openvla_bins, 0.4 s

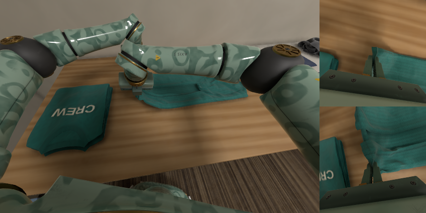R -95 -63 469, -16 25 96, 98 -6 18, 5. L -127 -214 579, -15 25 96, 98 -6 17, 6. Base. Head 9 54. Camera 447, 0 -58 -81

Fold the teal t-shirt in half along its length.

142 112 109 131 119 136 5 142 112 109 132 119 135 8 128 128 128 128 128
